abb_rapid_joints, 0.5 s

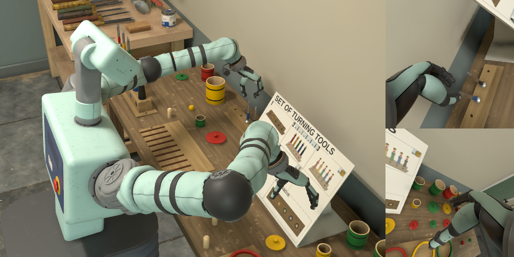R joints 133 89 -120 126 -134 92 -106, 463 -323 265, 0 0 -100, 78 -63 0, 81, tips 13 -10 103, 18 89 104, 3 90 105. L joints 74 47 -39 49 97 -76 4, 699 294 167, -1 0 -100, -89 45 1, 24, tips 13 -21 104, 20 -58 105, 5 -58 105. Torso joints 235. Base. Camera -145 -1066 1146, 33 74 -58, 91 -41 0
T_ROB_R: MoveAbsJ [133.4,88.7,-120.2,126.4,-134.0,92.4,-106.4], vmax, fine, tool0;
T_ROB_R: g_MoveTo 80.6;
T_ROB_R: Set_thumb [12.6,-10.4,103.3];
T_ROB_R: Set_index [17.8,89.0,104.3];
T_ROB_R: Set_middle [3.4,89.6,105.3];
T_ROB_L: MoveAbsJ [73.6,46.6,-38.9,49.3,97.4,-76.3,4.2], vmax, fine, tool0;
T_ROB_L: g_MoveTo 24.0;
T_ROB_L: Set_thumb [13.1,-21.3,104.2];
T_ROB_L: Set_index [19.8,-57.9,105.0];
T_ROB_L: Set_middle [4.9,-57.8,104.6];
Set_torso [235.0];
Set_base [0.0,0.0,0.0];

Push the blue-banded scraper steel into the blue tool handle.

T_ROB_R: Set_thumb [12.6,-10.3,103.3];
T_ROB_L: MoveAbsJ [71.8,46.3,-38.5,49.2,96.4,-73.8,2.2], vmax, fine, tool0;
T_ROB_L: Set_thumb [13.0,-21.1,104.2];
T_ROB_L: Set_middle [5.8,-57.7,104.5];
Set_base [0.1,-0.2,0.0];
